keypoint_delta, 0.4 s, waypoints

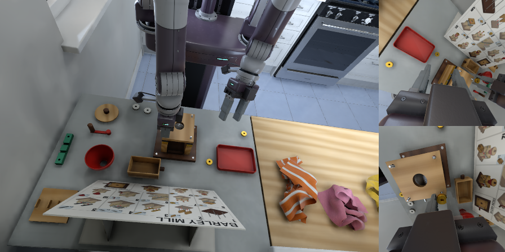R 3 555 346, 0 100 0, -5 0 -100, 25. L 214 493 382, -16 86 -48, -90 -32 -29, 55. Base. Camera 716, 12 83 55, 99 -15 0

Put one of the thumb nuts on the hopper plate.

R501514500499501476501501524 L500500500 B500500500
